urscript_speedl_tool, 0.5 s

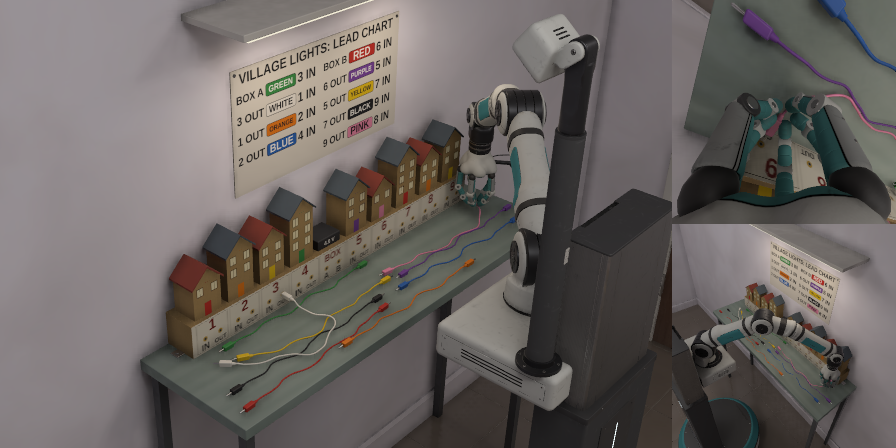R 398 1331 2431, 0 100 0, -88 0 -48, 17, tips 0 -16 147, 16 -5 147, 9 13 147, -9 15 147, -16 -6 147. Base. Camera 2229, 1 50 86, 100 -1 0

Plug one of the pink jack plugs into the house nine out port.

speedl(in_tool([-0.012, 0.006, 0.003, -0.02, -0.03, -0.02]), a=5)
rq_move(233)
set_thumb([0.000, 0.000, 0.000])
set_index([0.000, 0.000, 0.000])
set_middle([0.000, 0.000, 0.000])
set_ring([0.000, -0.002, -0.002])
set_little([0.000, 0.004, 0.000])
set_base([0.000, 0.000, 0.000])
